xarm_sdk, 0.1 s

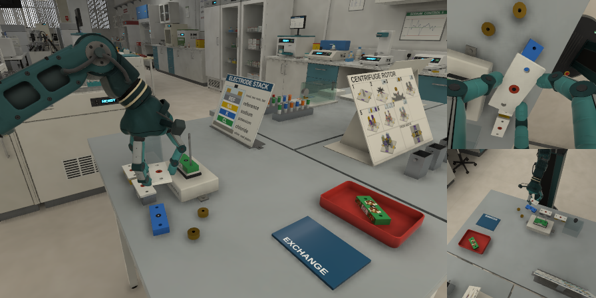R 426 72 119, 1 0 -100, -99 12 -1, 48, tips 0 -37 152, 26 15 151, -26 15 151. Base. Camera 328 -419 385, 44 80 -41, 88 -48 0
arm.set_servo_cartesian([426.0, 72.4, 118.8, -179.7, 0.2, -97.0])
arm.set_gripper_position(276)
arm.move_thumb(0.0, -36.6, 152.4)
arm.move_index(26.5, 15.3, 151.3)
arm.move_middle(-25.8, 14.9, 151.4)
base.move(0.0, 0.0, 0.0)

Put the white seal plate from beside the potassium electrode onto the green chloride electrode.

arm.set_servo_cartesian([455.4, 105.2, 149.7, -180.0, 0.5, -94.0])
arm.set_gripper_position(193)
arm.move_thumb(0.0, -24.2, 148.9)
arm.move_index(20.5, 7.3, 148.3)
arm.move_middle(-20.8, 7.9, 148.4)
base.move(-0.1, 0.0, 0.0)
